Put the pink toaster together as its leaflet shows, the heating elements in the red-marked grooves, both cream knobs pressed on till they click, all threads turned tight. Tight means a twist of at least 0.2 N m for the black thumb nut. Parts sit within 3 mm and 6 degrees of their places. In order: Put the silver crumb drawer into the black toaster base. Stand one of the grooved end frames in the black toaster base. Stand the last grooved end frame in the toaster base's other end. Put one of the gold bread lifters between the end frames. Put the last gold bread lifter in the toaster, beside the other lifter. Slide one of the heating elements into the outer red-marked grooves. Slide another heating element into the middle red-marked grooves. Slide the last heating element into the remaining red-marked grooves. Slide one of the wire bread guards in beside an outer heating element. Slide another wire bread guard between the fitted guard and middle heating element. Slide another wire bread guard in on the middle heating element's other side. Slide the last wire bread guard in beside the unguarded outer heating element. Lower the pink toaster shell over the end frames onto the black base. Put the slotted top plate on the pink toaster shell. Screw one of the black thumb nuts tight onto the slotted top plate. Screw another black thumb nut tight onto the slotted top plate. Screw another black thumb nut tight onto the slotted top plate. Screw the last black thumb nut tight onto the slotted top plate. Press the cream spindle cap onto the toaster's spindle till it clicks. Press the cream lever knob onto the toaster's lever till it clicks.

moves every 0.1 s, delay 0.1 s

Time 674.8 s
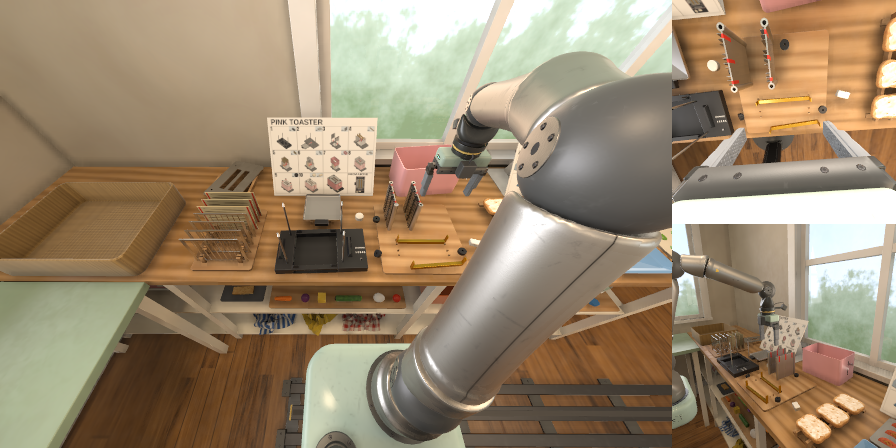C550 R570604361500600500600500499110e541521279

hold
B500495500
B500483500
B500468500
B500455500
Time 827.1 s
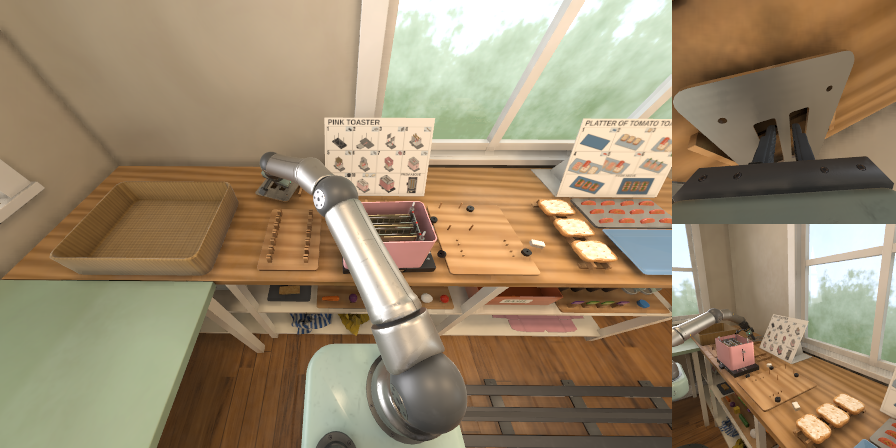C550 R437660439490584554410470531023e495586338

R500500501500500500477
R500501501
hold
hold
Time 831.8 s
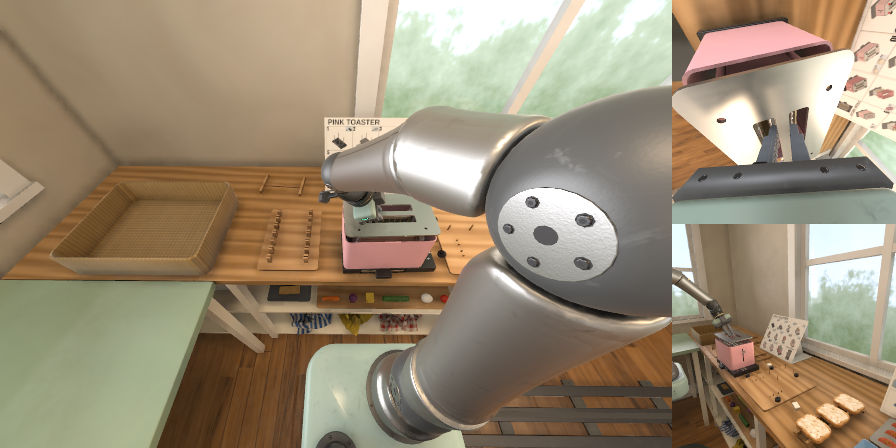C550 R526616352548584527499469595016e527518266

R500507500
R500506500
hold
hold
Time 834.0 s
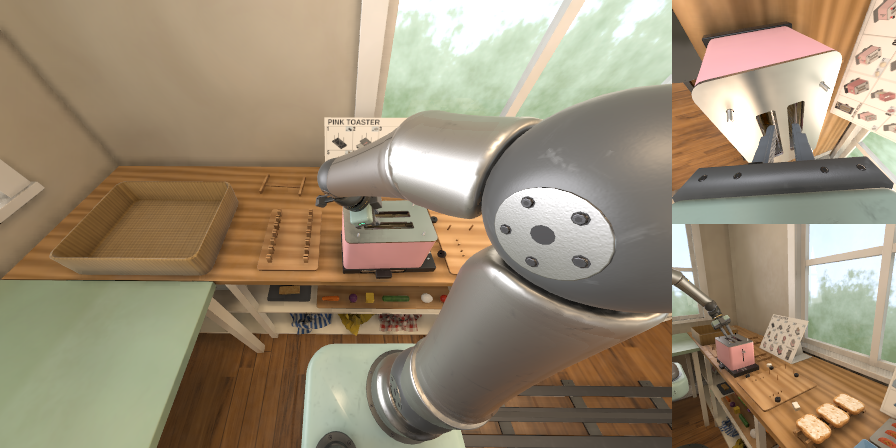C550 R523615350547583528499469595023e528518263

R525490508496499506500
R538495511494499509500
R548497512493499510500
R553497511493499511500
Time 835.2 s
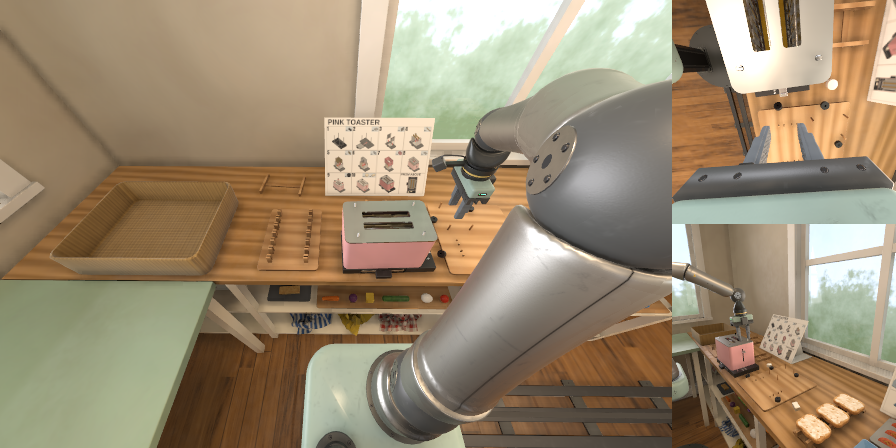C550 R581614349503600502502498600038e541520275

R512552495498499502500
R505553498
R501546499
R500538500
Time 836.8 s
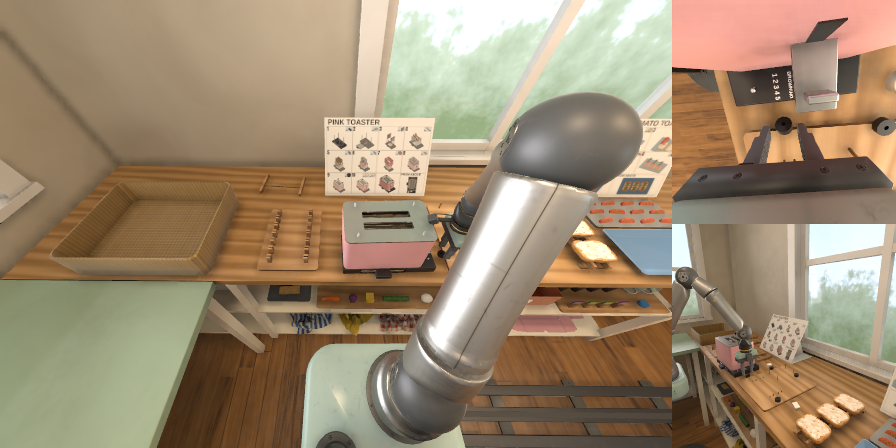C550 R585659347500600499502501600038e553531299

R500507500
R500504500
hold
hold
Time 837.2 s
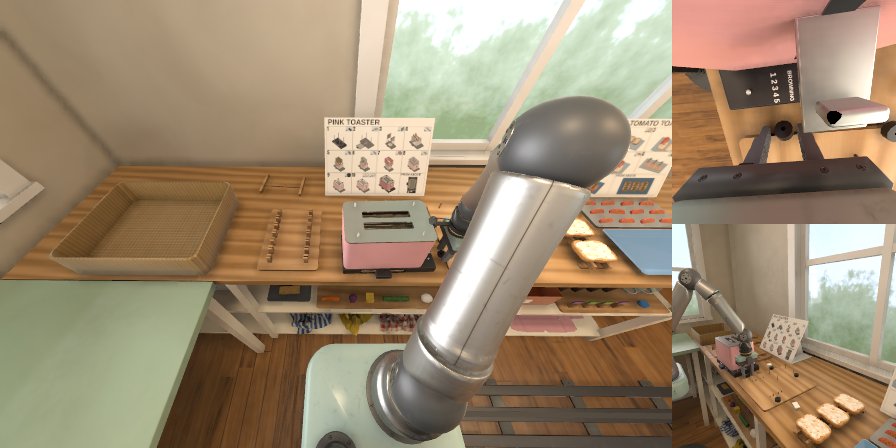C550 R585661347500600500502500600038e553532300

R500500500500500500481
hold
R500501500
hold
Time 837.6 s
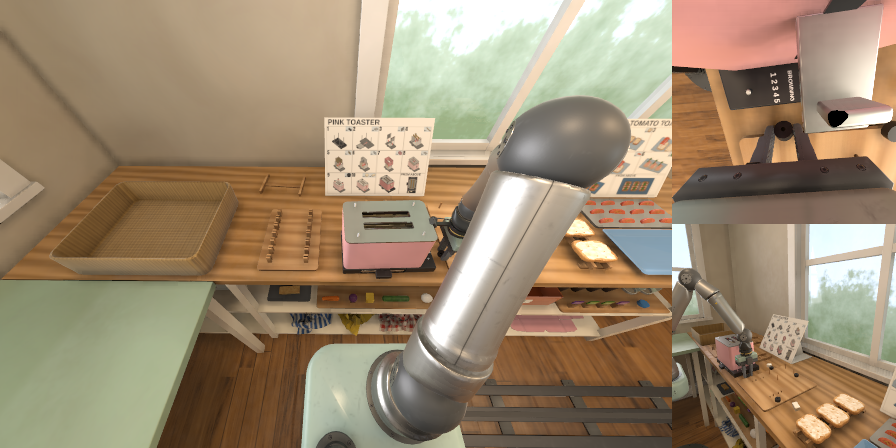C550 R585661347500600500502500600027e553532300

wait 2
R500493500500500500490
R500486500500500501500
R504481501500500508500
R508479502500500516500
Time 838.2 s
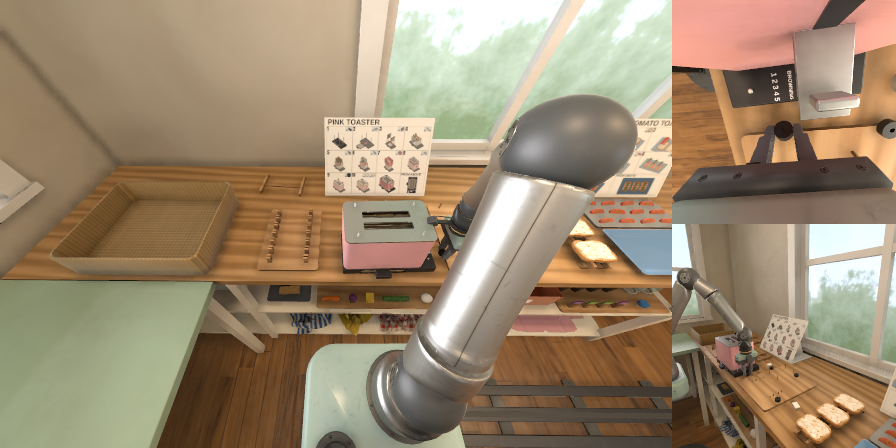C550 R585657347498600500502500600026e554531297

R514483501500500526500
R516488501501500532500
R517494502501500531500
R514498502501500526500
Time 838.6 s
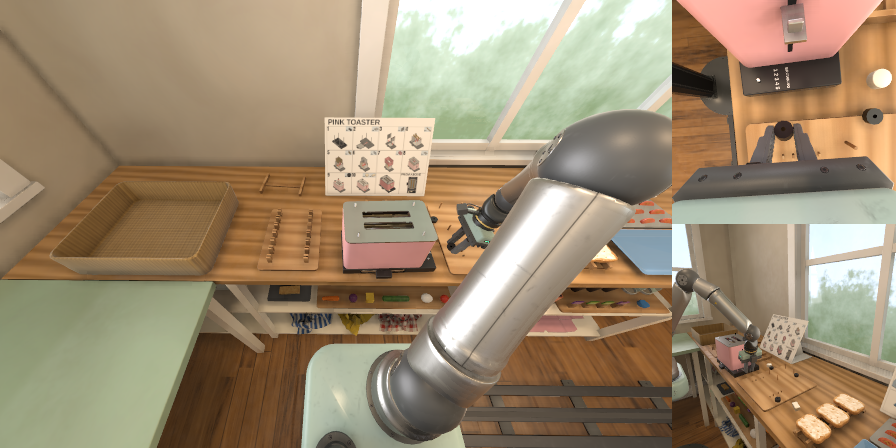C550 R591650347460592501502500600026e572538297

R509508501500500517500
R504516500500500509500
R501517500
R501515500
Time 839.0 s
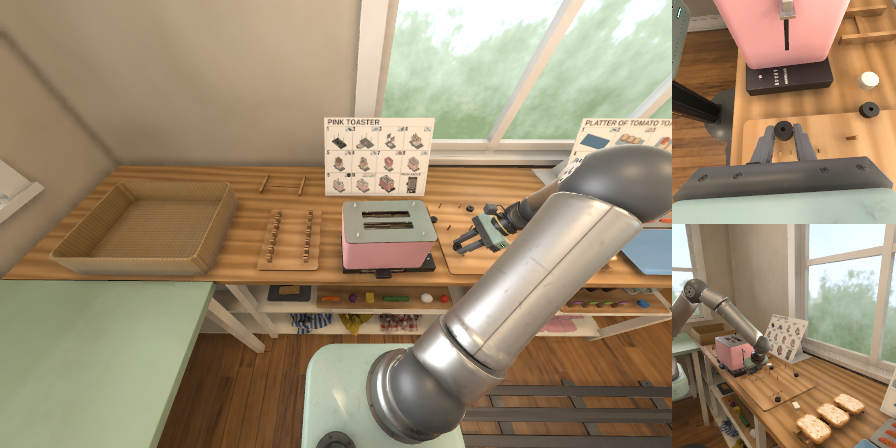C550 R594654348440580501502500600026e583547300

R500512500
R500509500
hold
hold
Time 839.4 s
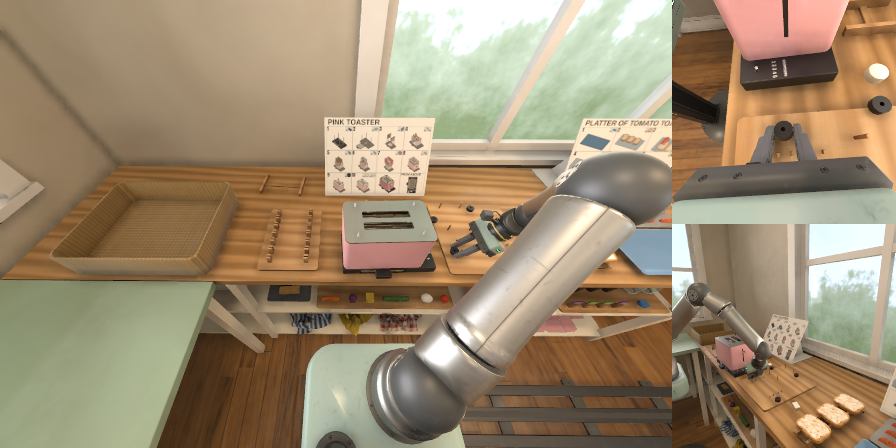C550 R595659348441581501502500600026e584549301

R500500500
hold
R500501500500500500512
hold
hold
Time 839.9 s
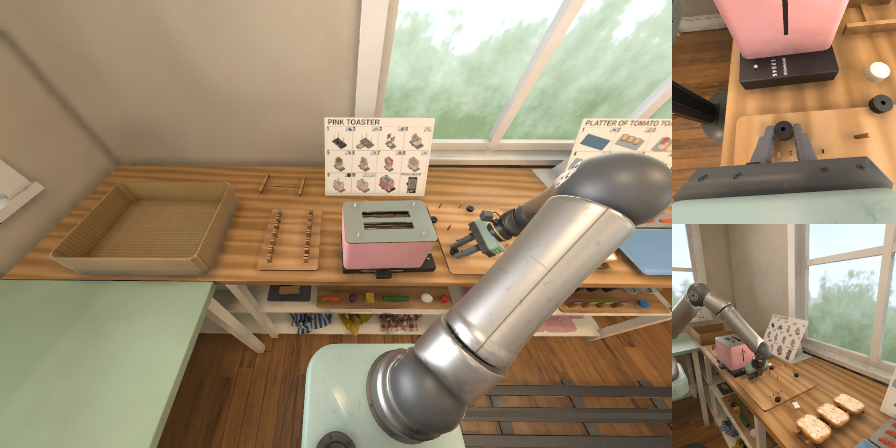C550 R595659348441581501502500600038e584549301

hold
R500499500
R500494500
R500489500
R500484500500500498500
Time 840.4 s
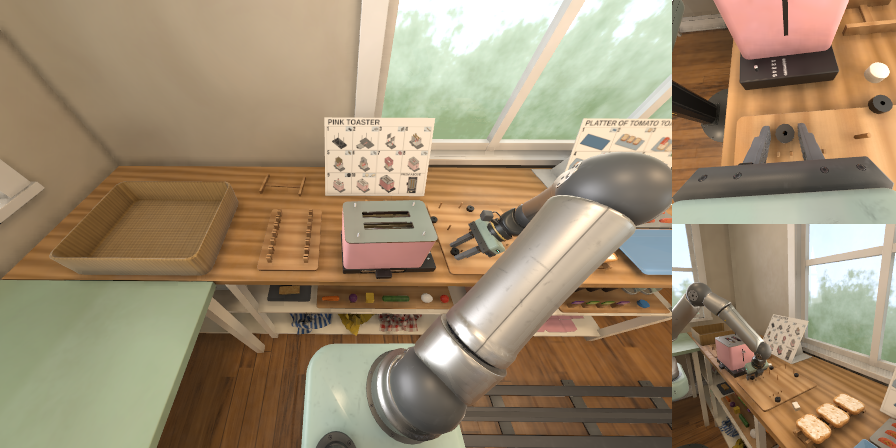C550 R595658348441581501502500600038e584547300

R500482500500500494500
R500483500500500485500
R500486500500500477500
R500490500500500474500
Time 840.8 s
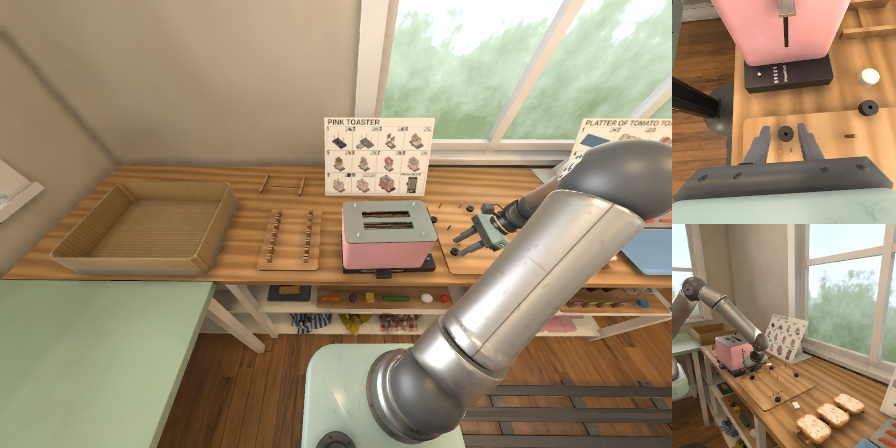C550 R595650348455589501502500600038e572538296

R501493500500500473500
R501495500499500477500
R501496500499500482500
R502497500500500487500
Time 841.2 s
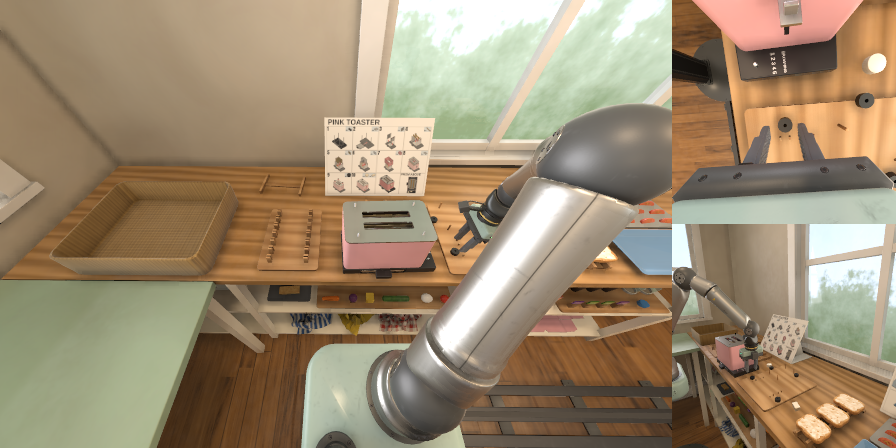C550 R595647348489599500502500600038e558530293

R500498500500500492500
hold
R500500500500500499500
hold
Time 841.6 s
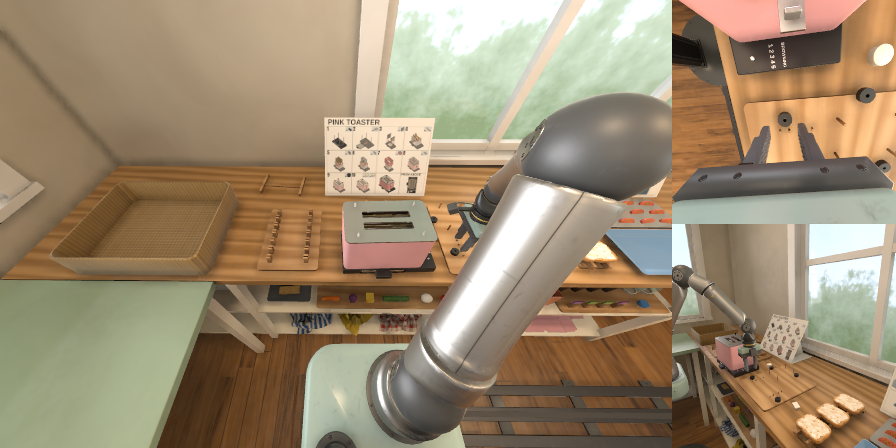C550 R595647348500600500502500600038e555529293

R500500500
hold
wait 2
R501501500
hold
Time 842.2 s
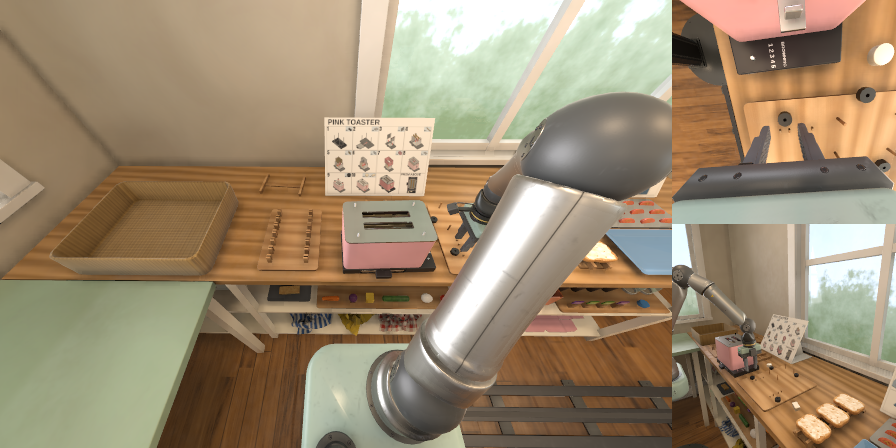C550 R596647348500600500502500600038e555529293

R500500500
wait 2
R500507500
R500515500
R501523501
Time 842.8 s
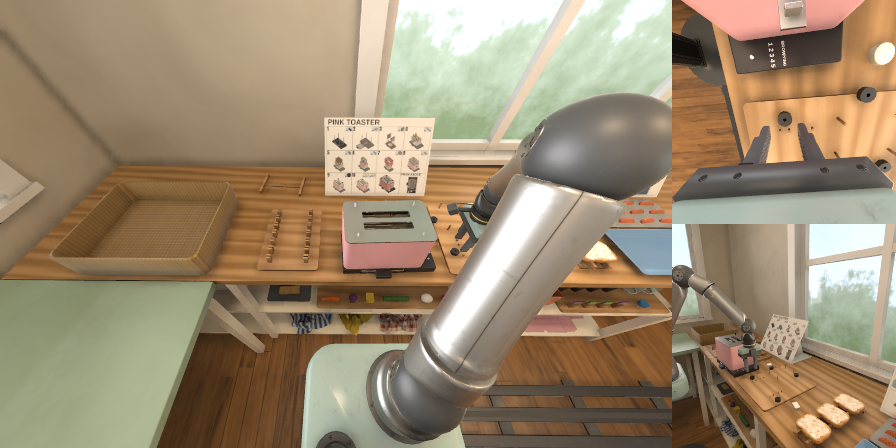C550 R596649348500600500502500600038e556530295

R501527501e506511517
R500523501
R500514500
R500507499
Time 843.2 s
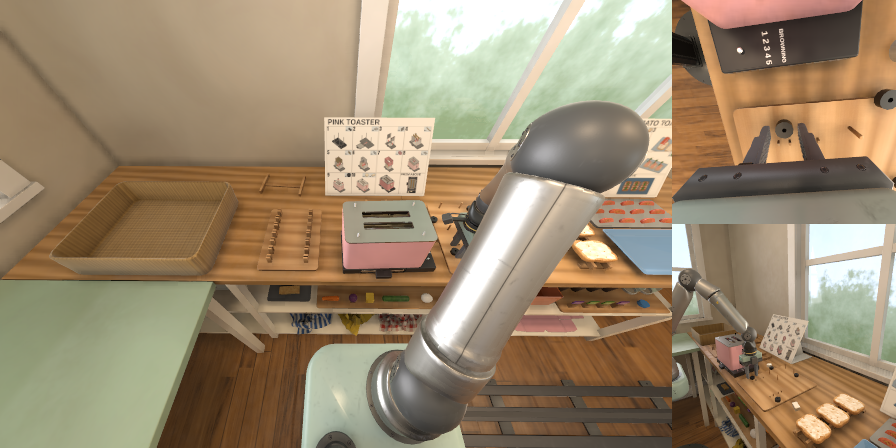C550 R596659348500600500502500600038e558534300

R500504500
R500502500
hold
hold
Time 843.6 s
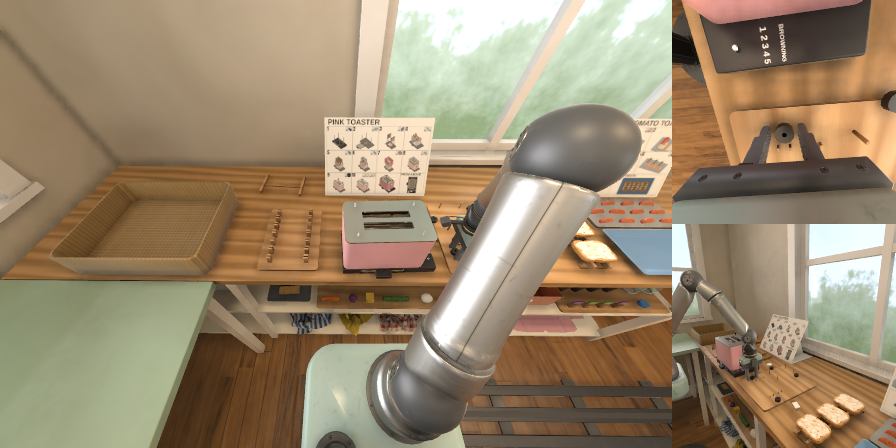C550 R596661348500600500502500600038e559534301

R500500500500500500480
hold
hold
hold
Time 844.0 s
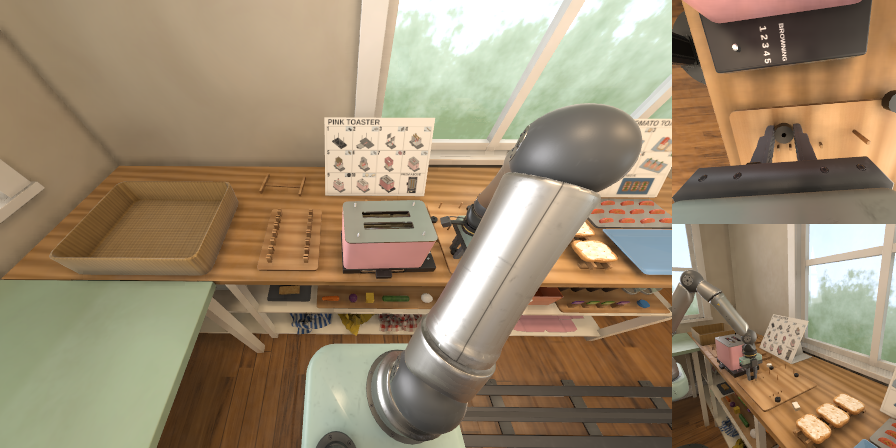C550 R596661348500600500502500600026e559534301

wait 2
R500494500500500500490
R500485500
R498471501500499500500
R496460502500497500500
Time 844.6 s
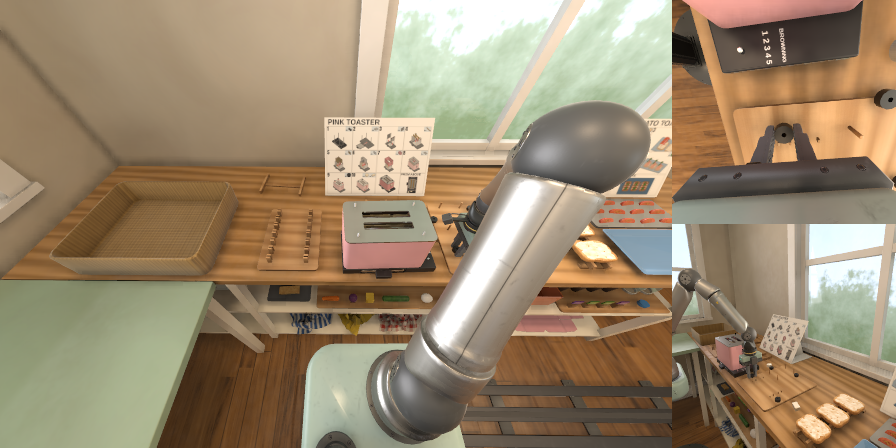C550 R596654348500600500501500600026e556531297

R492450503499494500500
R488445505499490500500
R480446508500485500500
R473449511500480500500
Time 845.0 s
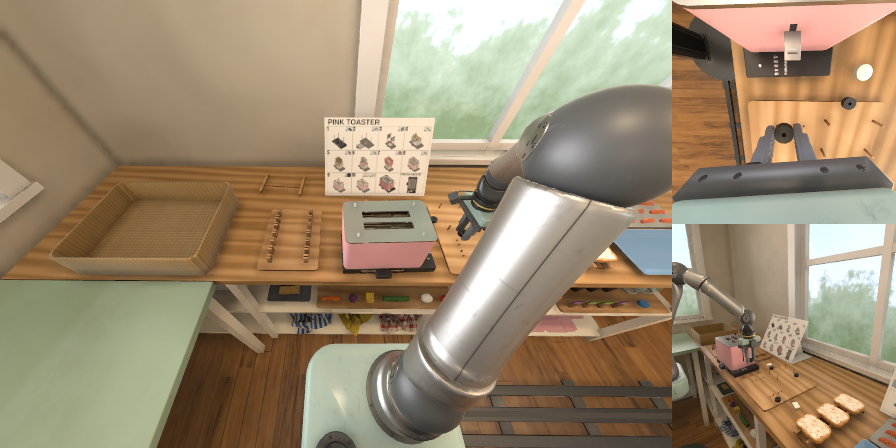C550 R590631351500600500486500599026e548524285

R466456514499474500500
R461464516499469500500
R457475517500467501500
R458485517500467501500
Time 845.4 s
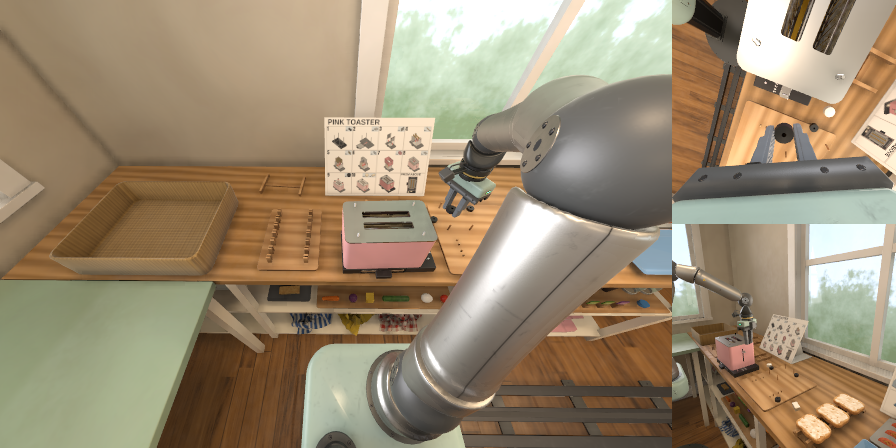C550 R573614357500600500444500583026e542521280

R462494516500470500500
R467499514500475500500
R473502511500479501500
R479503509500484501500
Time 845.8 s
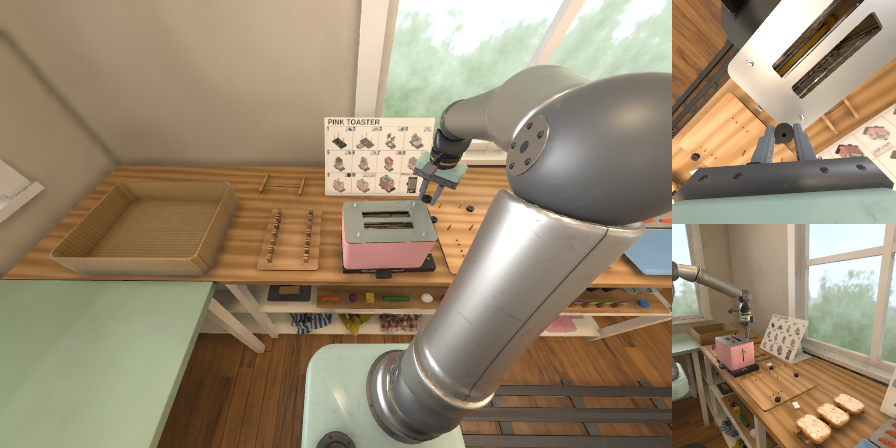C550 R559613364500600500416501555026e540522281

R486503506500489500500
R491501503500494500500
hold
R499500500
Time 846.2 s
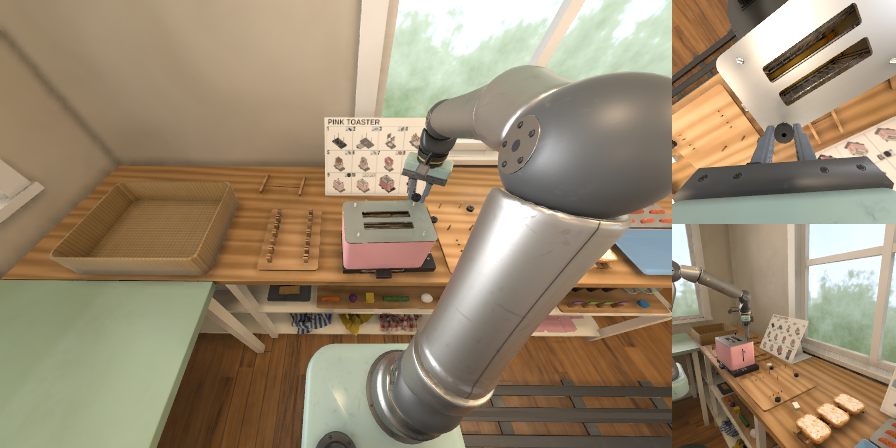C550 R554614366500600500411500545026e540522283

R500501500501500500500
hold
R500500500500500500500
hold
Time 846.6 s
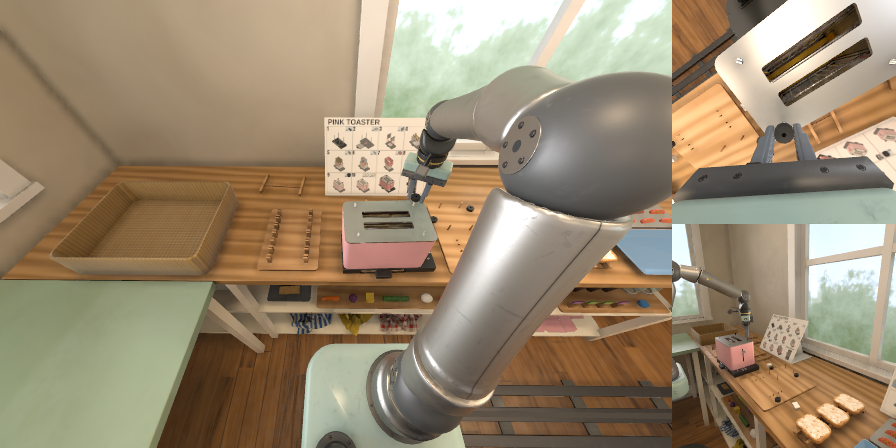C550 R554614366500600500411500545026e540522282

R501503500
R501506500499499500500
R501508500
R500508501500500500500
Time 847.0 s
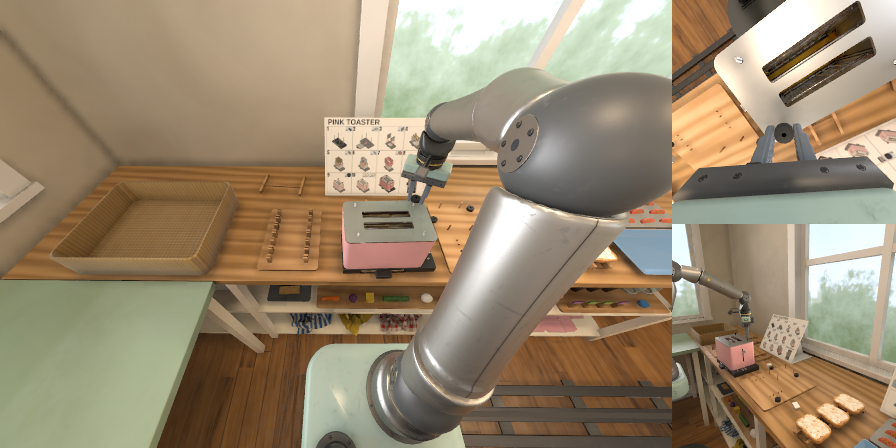C550 R554616365500600499410500544026e540522284

R500507500
R500507500
hold
hold
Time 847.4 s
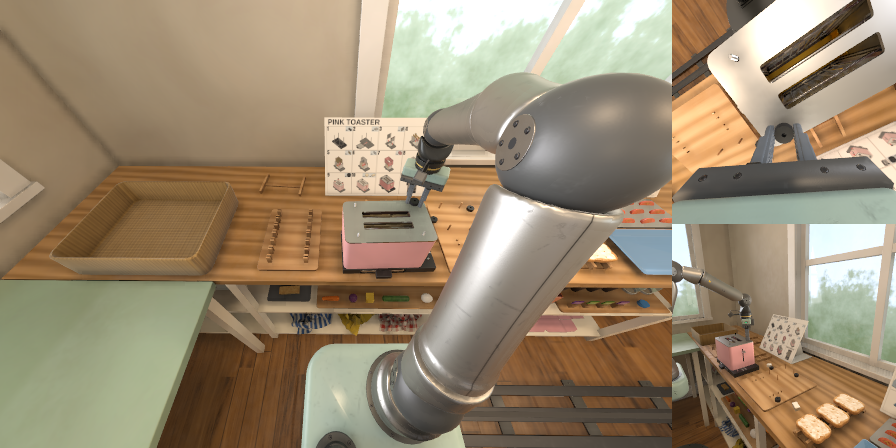C550 R554619366500600499410500544026e541523285

hold
R500500500500514500500
R500500500500529500500
R500500500500541499500
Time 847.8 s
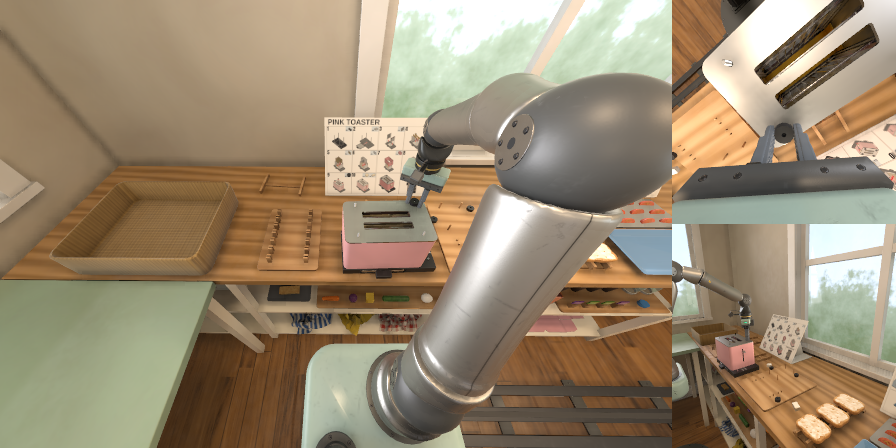C550 R554619366500600499422500563026e540523285

R500500500500550499500
R500500500500554499500
R500500500500554499500
R500500500500555499500
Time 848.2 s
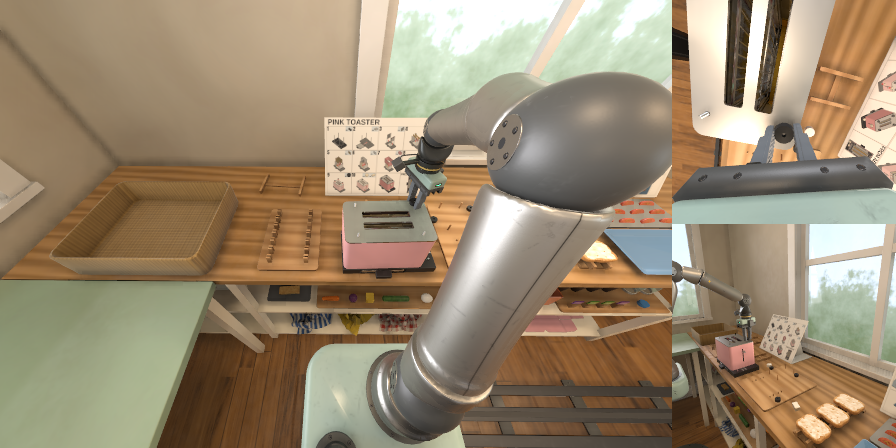C550 R554619366500600500490500599026e538523285

R500500500500555499500
R500500500500554499500
R500500500500554499500
R500500500500555499500
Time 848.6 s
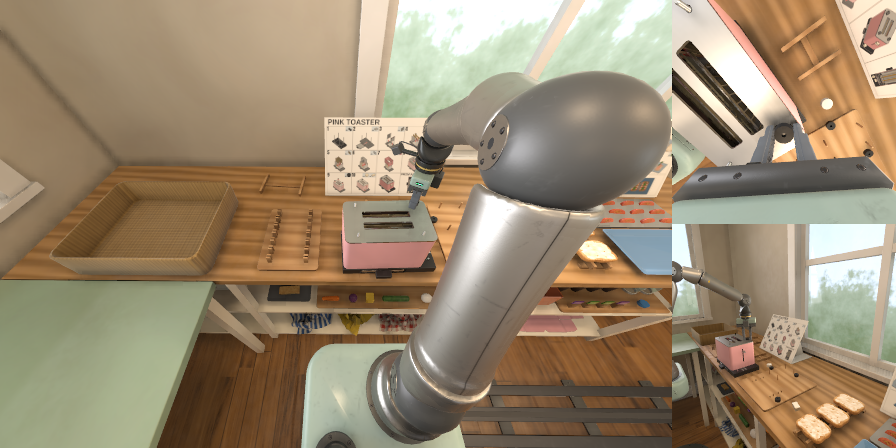C550 R554619366500600500567500574026e536523285

R500500500500555500500
R500500500500554500500
R500500500500554499500
R500500500500555499500
